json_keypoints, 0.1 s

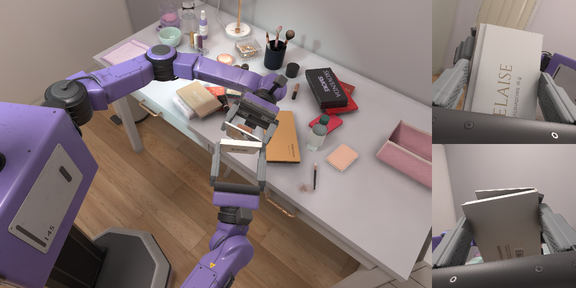R 522 144 367, -3 87 49, 100 4 -1, 85. L 528 201 353, -27 -95 17, -93 30 19, 89. Camera 524 -225 882, -9 59 -80, 99 15 0
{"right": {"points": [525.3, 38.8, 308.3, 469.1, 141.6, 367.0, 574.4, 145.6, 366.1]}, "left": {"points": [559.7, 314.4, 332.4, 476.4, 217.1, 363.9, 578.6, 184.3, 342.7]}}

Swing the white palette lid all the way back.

{"right": {"points": [526.0, 38.8, 308.0, 472.6, 141.1, 367.1, 570.5, 145.6, 366.5]}, "left": {"points": [561.2, 313.8, 331.9, 481.0, 216.8, 363.5, 572.5, 185.1, 343.8]}}
